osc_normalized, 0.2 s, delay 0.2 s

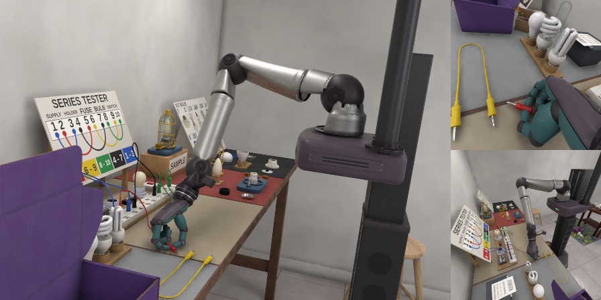R 421 264 -5, -27 24 -93, 66 75 0, 0, tips 18 35 105, 19 57 107, 6 44 69, -10 40 61, -21 39 55. Base. Camera 14 1291 506, 26 -94 -21, -95 -29 9

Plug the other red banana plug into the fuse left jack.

[0.009, -0.012, 0.056, 0.000, 0.000, 0.000, 1.00, -0.001, 0.019, -0.012, 0.005, -0.019, -0.012, 0.000, 0.000, -0.012, 0.000, 0.000, 0.000, -0.001, 0.007, -0.013, 0.000, 0.000, 0.000]
